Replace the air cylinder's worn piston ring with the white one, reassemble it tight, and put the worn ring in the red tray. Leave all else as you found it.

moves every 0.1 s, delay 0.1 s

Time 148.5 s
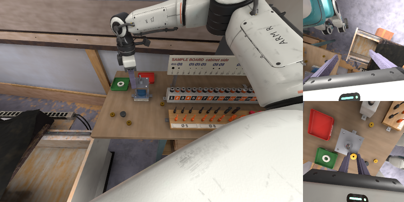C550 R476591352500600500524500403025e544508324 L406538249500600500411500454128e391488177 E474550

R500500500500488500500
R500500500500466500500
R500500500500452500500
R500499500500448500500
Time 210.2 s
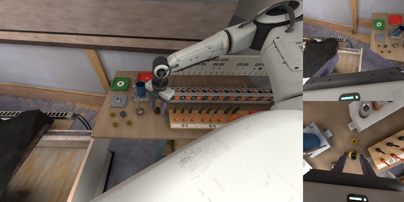C550 R509613330500600500579500439052e578517325 L396546282488584553598501522101e378513180 E474550

R494452500 L545523518511516501460e498509499
R486450499 L547524519511516500460e498505501
R473454498 L548525519511517499460
R462461497 L549525518511518499479
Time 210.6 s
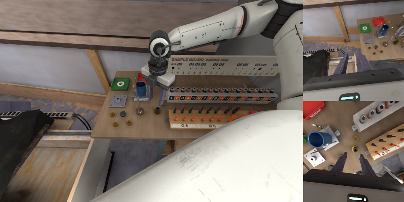C550 R502593329499600500579500439060e576508323 L416557290501574567600501498021e376516182 E474550

R458469497 L549525518511517499500
R461477497 L549524518511517498500
R471487498 L549524517510517497500e497503525
R481496499e481495499 L549524517510517496500e497506530
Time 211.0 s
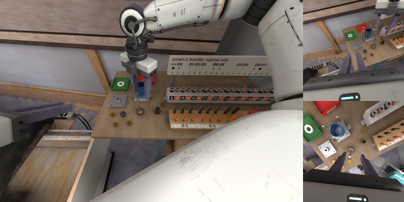C550 R487582328500600500579500439060e561503323 L438567298521563575596501473021e375517191 E474550

R491503500 L550524517510518495500e497514535
R497505500 L550524516510518495500e498523538
R500504500 L549524514510517495500e500531538
L545523513509515495500e501541533
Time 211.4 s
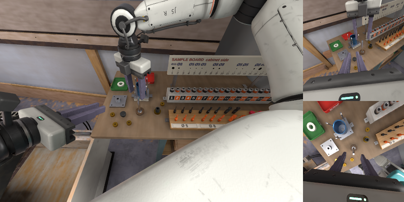C550 R484583328500600500579500439060e558503323 L459578305545550574586500448021e374526207 E474550

L532519510506511495500e503541521
L519516507504507497500e503533511
L509511504e502523504
L503508501
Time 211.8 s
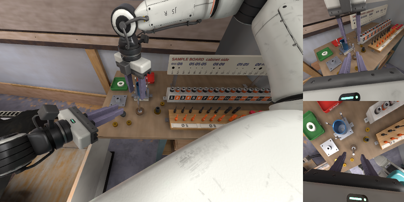C550 R484583328500600500579500439060e558503323 L470584308555543572579500439021e375540214 E474550

hold
hold
L499500501
hold
hold
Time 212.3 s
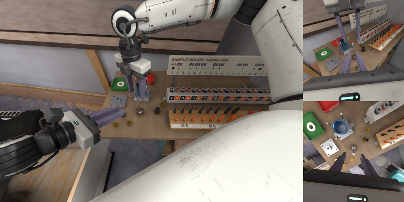C550 R484583328500600500579500439060e558503323 L469586308555543572579500439021e375542213 E474550

hold
R500505500
R501512500
R501521500
R500528500
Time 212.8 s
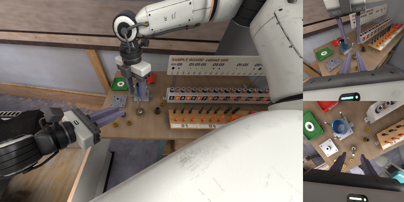C550 R484588328500600500579500439060e558505324 L469586308555543572579501439021e375542214 E474550

R500532500
R500533500
R500533500 L503501503500501499500
R500532500 L506503506e502509506
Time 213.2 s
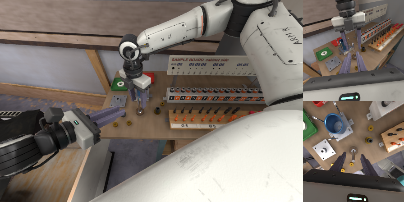C550 R484603328500600500579500439060e556512326 L470586309556542571579500438021e375542214 E474550

R500532500 L509507511e505518511
R500529500 L513510515e508522517
R500521500 L514510518e510522519
R500514500 L513510517e511522517
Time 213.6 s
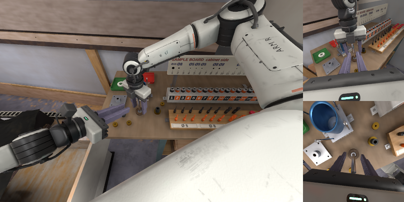C550 R484615328500600500579500439060e553517327 L475589315556542571579500438021e379550221 E474550

R500509500 L510507513e509518511
R500507500 L506504508
L503502503
hold
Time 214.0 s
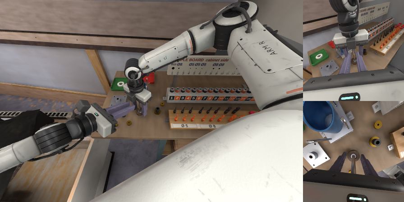C550 R484618328500600500579500439060e553519328 L478592319556542571579500438021e381555225 E474550

hold
R500500500500500500460
R500500500500500500460
R500500500500500500460
R500500500500500500460
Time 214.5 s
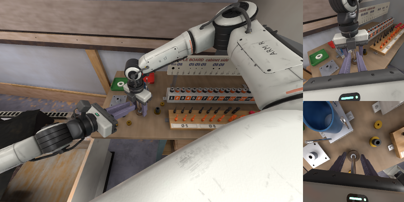C550 R484618328500600500579500439048e553519328 L478592319556542571579500438021e381556225 E474550

R500500500500500500490
R500500500500500500490
R500500500500500500490
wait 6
L502501503
L504503506e505510504
L508506511e509517507
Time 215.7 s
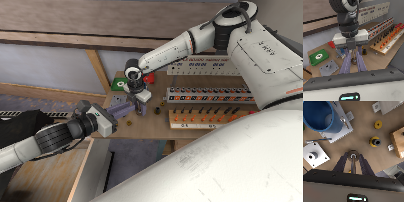C550 R484618328500600500579500439047e553519328 L478592320556542571579500438021e382557226 E474550

L511508514e511516512
L512509515e512511515
L511509514e511509514
L508506511e509507510
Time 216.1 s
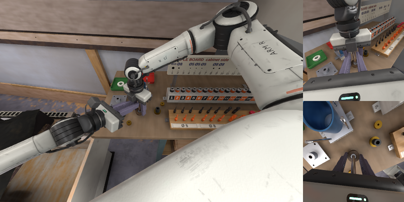C550 R484618328500600500579500439047e553519328 L483596326556542571579500438021e387562231 E474550

L505504507e506504507
L505503506e505503506
L505503506e505503505
L503502504e503502503
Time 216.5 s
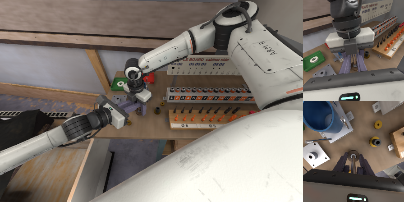C550 R484618328500600500579500439047e553519328 L486598329556542571579500438021e390564234 E474550

Le501501501
hold
L500500500500499500480
hold
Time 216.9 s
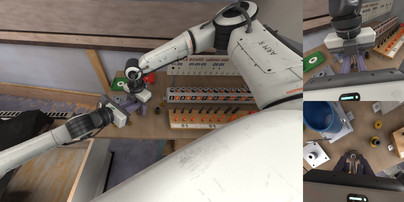C550 R484618328500600500579500439047e553519328 L486598330556542571579500438021e390565235 E474550

L500500499
hold
hold
hold
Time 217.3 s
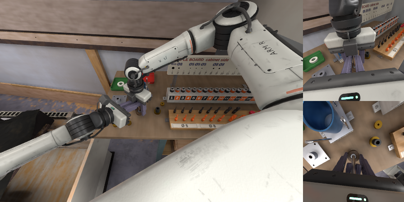C550 R484618328500600500579500439047e553519328 L486598330555542572579500439011e390565234 E474550

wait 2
R500498500 L500501500
R500497500 L500503500
R500495500 L500505500
R499494500500500500500 L499507500
R499492500 L499509500
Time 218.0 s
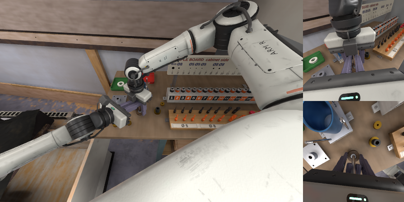C550 R485618328500600500579500438047e553519328 L486598330556541572579500439011e390566234 E474550

R498491500 L499511500e503509497
R498491500 L499512500e503509497
R499493499 L499514500e502507498
hold
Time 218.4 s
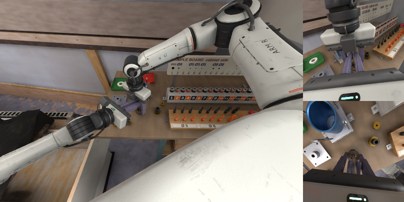C550 R484615328500600500579500439047e553517328 L486598330556540572579501438011e391568234 E474550

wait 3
R500500501
hold
R500500502
hold
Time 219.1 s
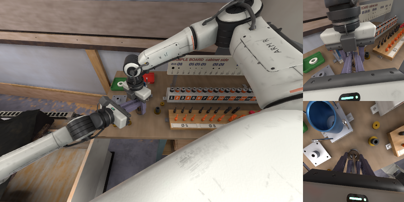C550 R484614328500600500579500439047e553517328 L486598330556540572579501438011e391568234 E474550

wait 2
L498511500
L498507500
L498504500
L499501500498500501510
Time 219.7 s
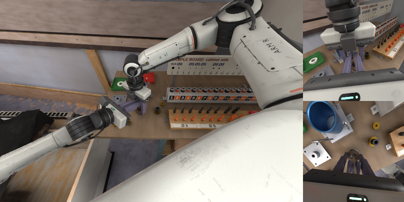C550 R484614328500600500579500439047e553517328 L486598330556541572579500438011e391567233 E474550

L499501500499500501509
hold
hold
L499499500
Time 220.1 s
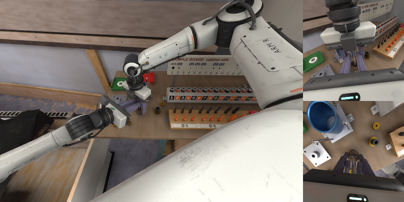C550 R484614328500600500579500439047e553517327 L486598330556542572579500439020e391567234 E474550

L498498497
L495497494
L492494490
L489491486
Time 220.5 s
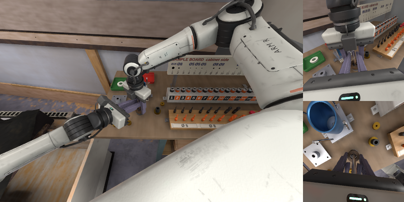C550 R484614328500600500579500439047e553517327 L485597328556542572579500439020e388566231 E474550

L487490484
L488491484
L491493488
L495496493
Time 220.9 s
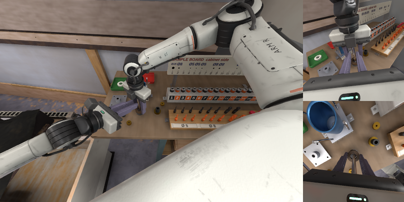C550 R484614328500600500579500439047e553517327 L479593321556542572579500439020e384562224 E474550

L498498497
hold
hold
hold
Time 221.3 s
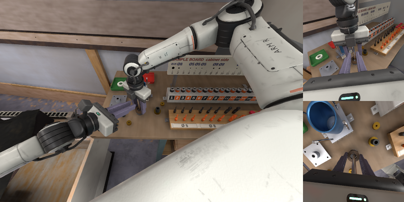C550 R484614328500600500579500438047e553517327 L478592320556542572579500439020e383562223 E474550

R500494500 L493497498499498501540e496493497
R500487500 L485492494497495501540e493488493
R500476500 L474486489496492503540
R500468499 L464481486494489504540
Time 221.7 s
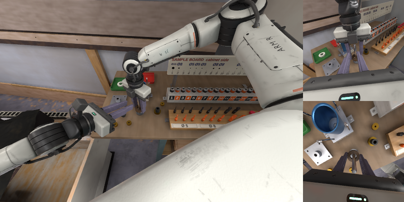C550 R484609328500600500579500439047e555514327 L472589317550546574583500444048e380558220 E474550

R500462500 L458478484493488504537
R500461500e505480494 L457477483493487504500e487471477
R500461500e504480493 L456477482492487504500
R500462500 L456476482492487503500
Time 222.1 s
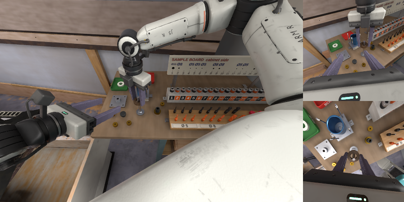C550 R484592328500600500579500439047e557506324 L453579310532556576592500461085e375546209 E474550

R500463500 L457476482492487503500
R501466499500499500500 L457477482491486503500
R505479496500496500500 L456477481491486502500
R510493492500491500500 L456476481491487501500
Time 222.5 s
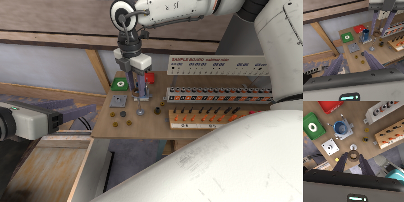C550 R485578327500600500580500441047e560501322 L435568301515566573598500481085e373536199 E474550

R518509484500484499500 L457476481491487501500
R525520477500478500500 L457476481491486501500e501484485
R528526474499475500500 L457476481491486501500e501485487
R527526475499476500500 L457476481491487501500
